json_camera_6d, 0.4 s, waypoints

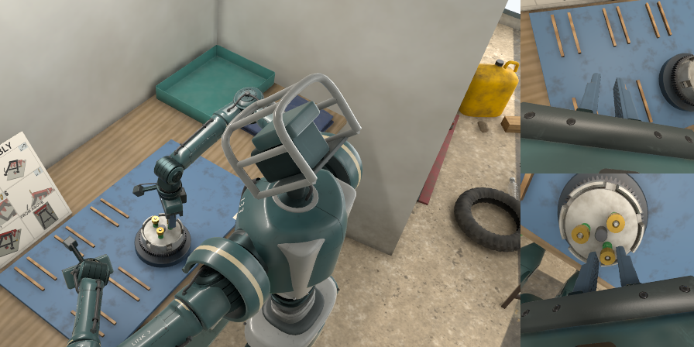R -263 135 1603, -9 69 72, -36 -70 62, 27. L -459 248 1425, -39 9 92, 87 -30 39, 21. Base. Camera 2233, 9 -69 -72
{"right": {"position": [-0.263, 0.135, 1.603], "rotation": [-0.930, 0.197, -0.311, -0.356, -0.698, 0.621], "gripper": 0.027}, "left": {"position": [-0.459, 0.248, 1.425], "rotation": [-0.311, -0.950, -0.042, 0.869, -0.302, 0.393], "gripper": 0.021}, "base": [0.000, 0.000, 0.000]}

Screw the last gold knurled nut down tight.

{"right": {"position": [-0.263, 0.135, 1.603], "rotation": [-0.936, 0.182, -0.302, -0.339, -0.701, 0.627], "gripper": 0.010}, "left": {"position": [-0.459, 0.248, 1.425], "rotation": [-0.311, -0.950, -0.042, 0.869, -0.302, 0.393], "gripper": 0.021}, "base": [0.000, 0.000, 0.000]}
